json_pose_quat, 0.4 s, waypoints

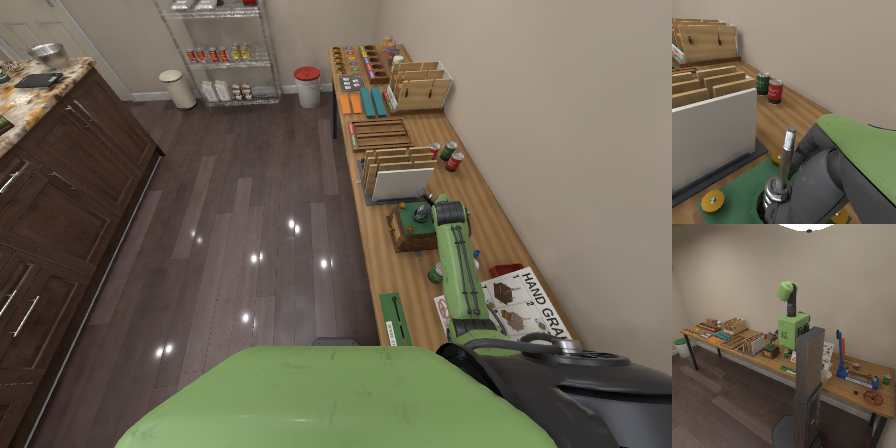R 577 -310 165, 34 25 -91, 60 -80 0, 14, tips 15 27 124, 15 67 125, 6 45 62, -10 43 56. Base. Head 0 58. Camera 119 0 802, 53 0 -85, 0 -100 0
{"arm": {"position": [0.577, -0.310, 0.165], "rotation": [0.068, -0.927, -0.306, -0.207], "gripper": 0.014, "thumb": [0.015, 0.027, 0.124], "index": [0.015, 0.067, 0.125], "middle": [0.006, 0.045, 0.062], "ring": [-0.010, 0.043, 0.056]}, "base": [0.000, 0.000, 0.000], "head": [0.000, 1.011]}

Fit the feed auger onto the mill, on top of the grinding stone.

{"arm": {"position": [0.578, -0.309, 0.180], "rotation": [0.067, -0.928, -0.302, -0.208], "gripper": 0.021, "thumb": [0.015, 0.023, 0.124], "index": [0.015, 0.072, 0.125], "ring": [-0.010, 0.043, 0.055]}}
